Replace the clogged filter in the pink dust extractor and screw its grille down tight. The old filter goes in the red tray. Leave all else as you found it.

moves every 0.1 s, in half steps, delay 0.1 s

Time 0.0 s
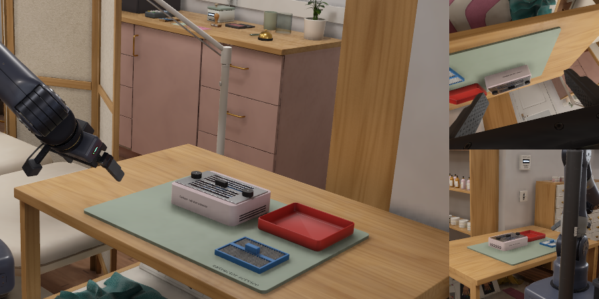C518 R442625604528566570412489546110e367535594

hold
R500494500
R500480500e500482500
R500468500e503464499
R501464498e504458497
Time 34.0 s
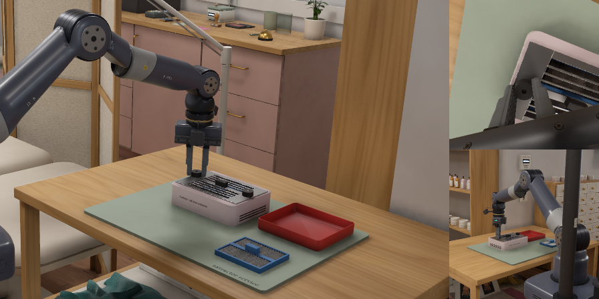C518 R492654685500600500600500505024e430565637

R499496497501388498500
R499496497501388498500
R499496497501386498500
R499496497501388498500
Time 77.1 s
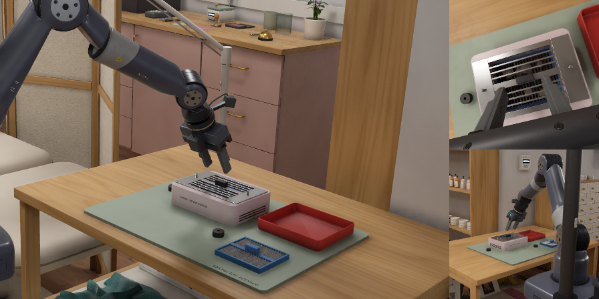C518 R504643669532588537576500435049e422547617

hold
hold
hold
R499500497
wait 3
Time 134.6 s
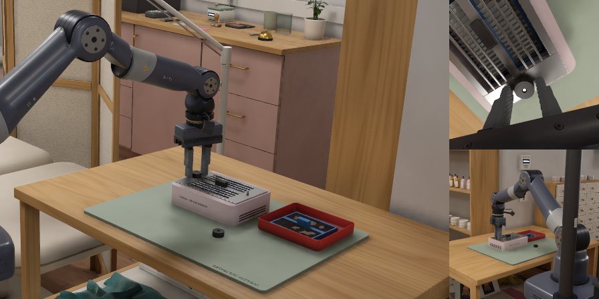C518 R492655685500600499422500437034e430565637

R501498498500388500500
R501498498500388500500
R498498499500386500500
R498498499500388500500
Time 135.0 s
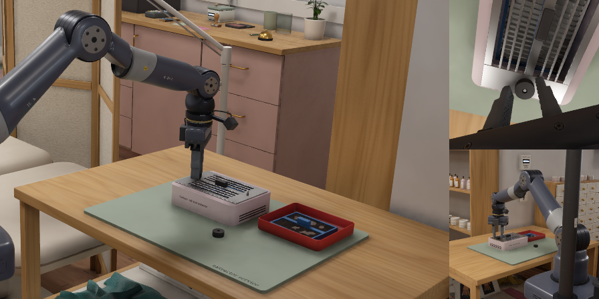C518 R492654685500600499495499400034e430565637

R498498499501388498500
R499500497501388498500
R499500497500388500500
R499500497500386500500
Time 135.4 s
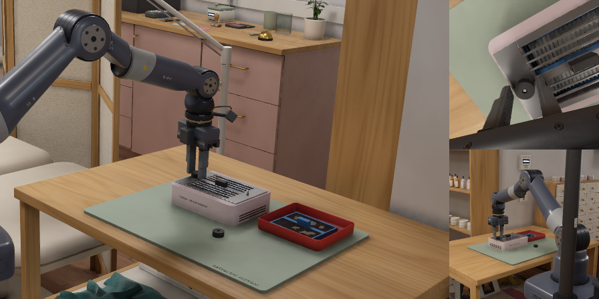C518 R492654685500600500570500429034e429565637

R498498499500388500500
R498496499501388498500
R498498499501388498500
R499498497498386499500
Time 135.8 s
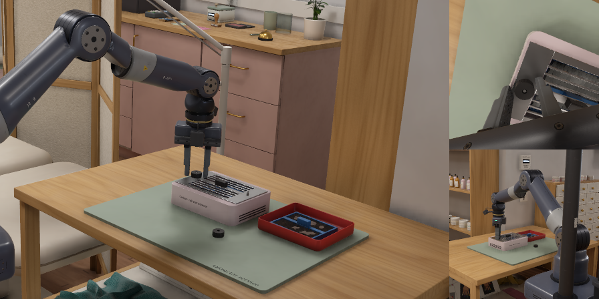C518 R492654685500600500600500505034e430565637

R499500497498388499500
R500500500500388500500
R501498498501388498500
R499498497501386498500
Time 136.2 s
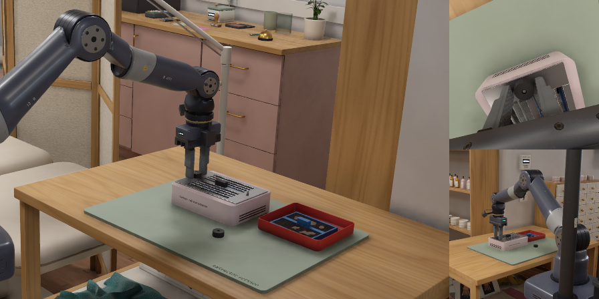C518 R492655685500600499563500577034e430565637

R499498497500394500500
R498500499500436500500
R498500499500478500500
R498498499500496500500
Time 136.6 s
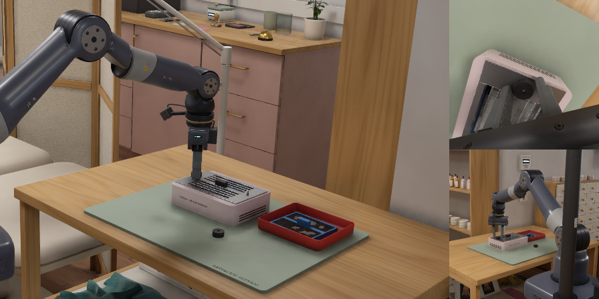C518 R492655685500600500499500600034e430565637

hold
R499498497500500500466
hold
hold
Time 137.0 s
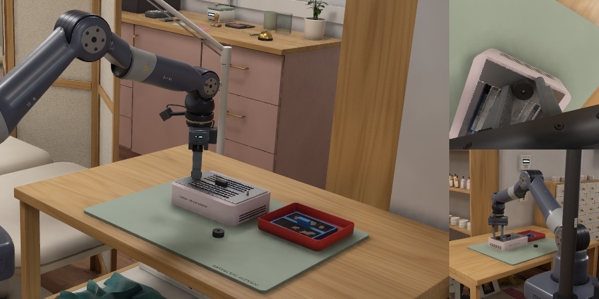C518 R492655685500600500496500600032e430565637

hold
R500498500501508498500
R500498500500548500500
R500498500502588501500
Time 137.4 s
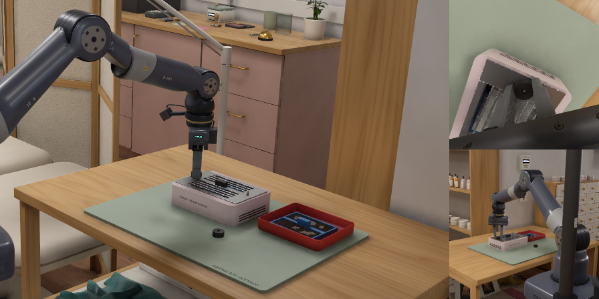C518 R492655685500600499499501600025e430565637

R500498500502608501500
R500498500500612500500
R500498500500614500500
R498498499500614500500
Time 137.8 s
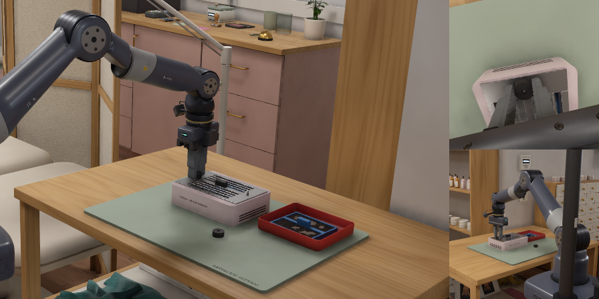C518 R492655685500600499565501576025e430565637

R498498499500612500500
R498498499500614500500
R498498499500612500500
R498498499500612500500
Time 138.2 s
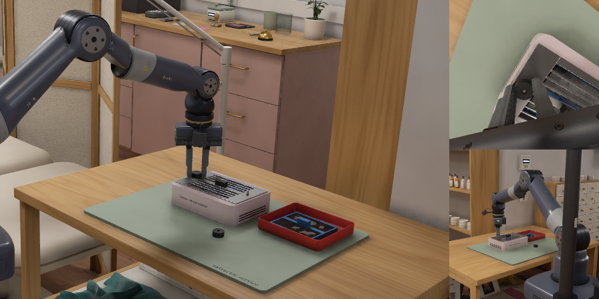C518 R492655685500600499600500501025e430565637

R498498499502614501500
R498498499502614501500
R498498499502612501500
R498498499502612501500
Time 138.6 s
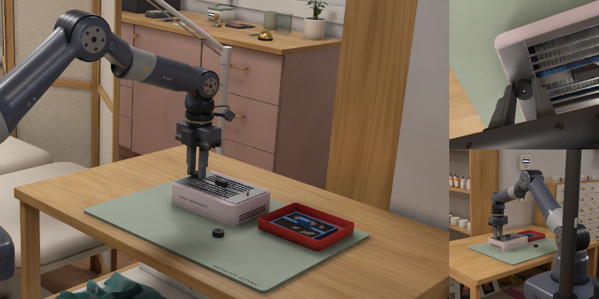C518 R492655685500600499568499426025e430565637

R498498499502612501500
R498498499502612501500
R498498499502612501500
R498498499502612501500
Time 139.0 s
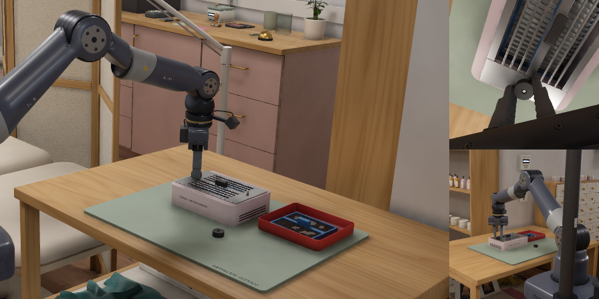C518 R492655685500600499491499400025e430565637

R498498499502614501500
R498498499502614501500
R498498499502614501500
R498498499502612501500
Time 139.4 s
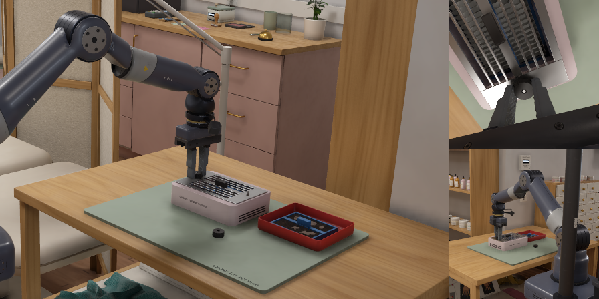C518 R492655685500600499420499440025e430565637

R498498499500612500500
R498498499500612500500
R498498499500612500500
R500498500500604500500
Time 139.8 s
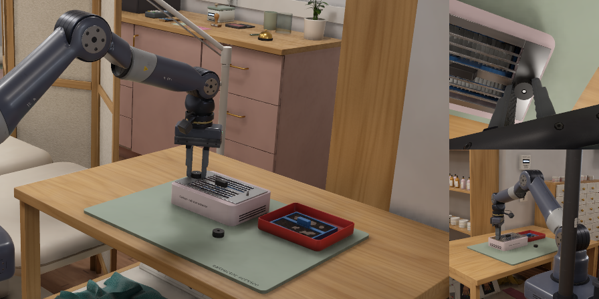C518 R492655685500600500402500520025e430565637

R500498500500566500500
R500498500500524500500
hold
hold
